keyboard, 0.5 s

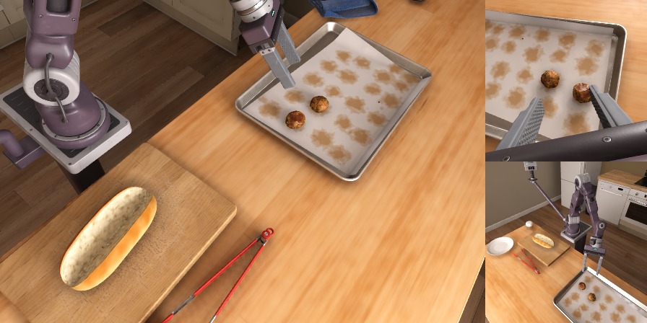R 137 502 568, 56 82 -12, -22 1 -97, 66. Camera 635, 6 83 55, 100 -7 0

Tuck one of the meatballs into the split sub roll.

> d32 f36 w18 k1 q1 l1
